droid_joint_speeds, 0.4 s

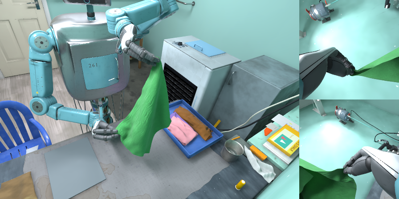R joints 20 19 -49 95 86 55 17, 538 -98 283, 77 55 33, 50 -83 23, 0, tips 14 41 125, 22 49 125, 3 47 125. L joints 134 9 -105 95 42 -75 33, 583 12 589, 79 52 -33, -61 74 -28, 0, tips 11 -41 125, 21 -46 124, 6 -50 127. Torso joints 377. Base. Camera 945 -253 814, -62 46 -64, 53 84 9

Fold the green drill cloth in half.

[-0.11, 0.62, 0.02, 0.39, -0.05, -0.28, 0.03, 1.00, 0.000, 0.000, 0.000, 0.000, 0.000, 0.000, 0.000, 0.000, 0.000, -0.16, 0.45, 0.16, 0.33, 0.04, 0.32, 0.16, 1.00, 0.000, 0.000, 0.000, 0.000, 0.000, 0.000, 0.000, 0.000, 0.000, 0.000, 0.000, 0.000, 0.000]
